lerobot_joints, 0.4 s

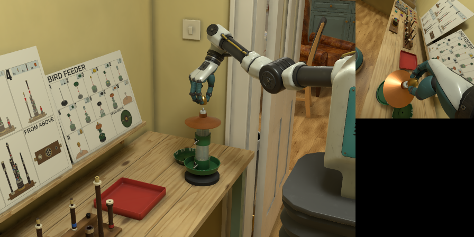R joints 68 30 42 51 -107 -76, 577 -427 1079, -1 0 -100, 42 91 0, 19, tips 14 28 124, 24 61 125, 6 63 125, -10 43 56, -22 42 51. Torso joints 416. Base. Camera -52 1034 1623, 42 -83 -36, -89 -45 0
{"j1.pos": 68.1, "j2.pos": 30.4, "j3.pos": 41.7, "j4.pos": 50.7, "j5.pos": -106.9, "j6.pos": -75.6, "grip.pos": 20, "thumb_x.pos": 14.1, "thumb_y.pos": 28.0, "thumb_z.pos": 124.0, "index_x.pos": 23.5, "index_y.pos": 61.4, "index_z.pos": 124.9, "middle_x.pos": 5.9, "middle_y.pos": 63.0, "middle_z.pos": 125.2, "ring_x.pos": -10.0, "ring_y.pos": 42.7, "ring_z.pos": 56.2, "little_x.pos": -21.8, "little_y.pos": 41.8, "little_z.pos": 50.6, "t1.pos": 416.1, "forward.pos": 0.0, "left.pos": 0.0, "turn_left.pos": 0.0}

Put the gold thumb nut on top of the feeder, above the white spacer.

{"j1.pos": 66.4, "j2.pos": 30.5, "j3.pos": 43.4, "j4.pos": 51.5, "j5.pos": -106.7, "j6.pos": -75.1, "grip.pos": 5, "thumb_x.pos": 14.9, "thumb_y.pos": 43.1, "thumb_z.pos": 119.9, "index_x.pos": 22.3, "index_y.pos": 54.2, "index_z.pos": 122.8, "middle_x.pos": 5.6, "middle_y.pos": 55.6, "middle_z.pos": 122.5, "ring_x.pos": -10.3, "ring_y.pos": 42.1, "ring_z.pos": 56.5, "little_x.pos": -21.2, "little_y.pos": 41.4, "little_z.pos": 51.0, "t1.pos": 416.0, "forward.pos": 0.0, "left.pos": -0.1, "turn_left.pos": 0.0}
